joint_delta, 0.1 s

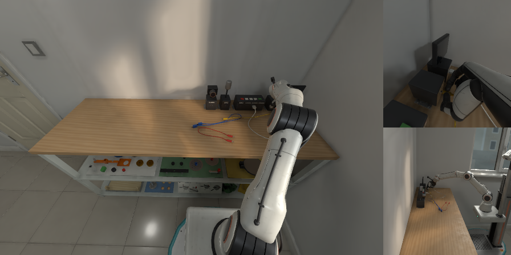R joints 26 45 63 -49 45 83, 809 -425 39, 44 1 -90, 2 -100 0, 0, tips 25 54 154, 28 79 157, 9 64 90, -14 61 80, -31 59 73. Torso joints 365. Base. Camera 23 157 614, 71 2 -71, 3 -100 0

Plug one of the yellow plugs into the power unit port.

R498507484504509490500t504521488i503479487m500500501r500500500l501500501 B500500500
